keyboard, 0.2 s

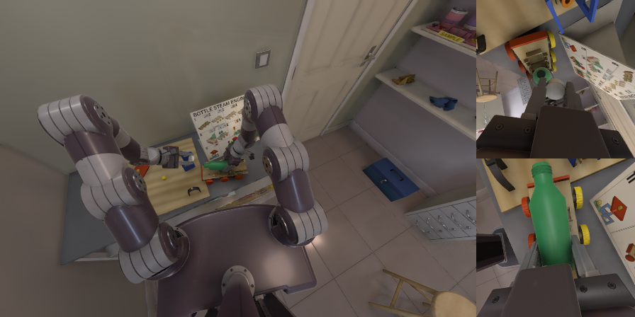R -69 747 412, -47 88 -9, -18 0 98, 49. L -234 655 399, 61 70 37, 0 -47 88, 31. Base. Camera 834, 0 85 52, 100 0 0

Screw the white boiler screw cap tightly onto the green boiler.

R> d2 r2 k1 j4 x6 L> d27 r1 s6 k3 e8 l7 x6
